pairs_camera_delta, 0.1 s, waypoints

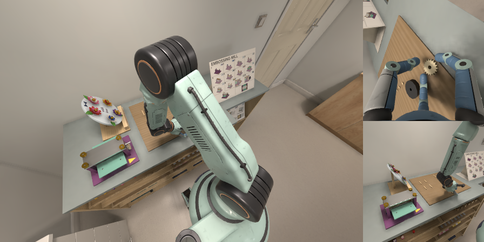R 25 38 773, 57 5 82, -56 75 34, 43, tips 0 -17 147, 31 18 147, -31 18 146. Base. Camera 691, 0 -57 -82

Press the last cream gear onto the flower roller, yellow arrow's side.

position x=+0 y=+2 z=+2 rotation rx=+0.4 ry=-0.5 rz=+0.2 grip=+1 thumb thumb_x=+0 thumb_y=-1 thumb_z=+0 index index_x=+0 index_y=-1 index_z=+1 middle middle_x=+0 middle_y=+0 middle_z=+0 | base forward=+0 left=+0 turn_left=+0.0
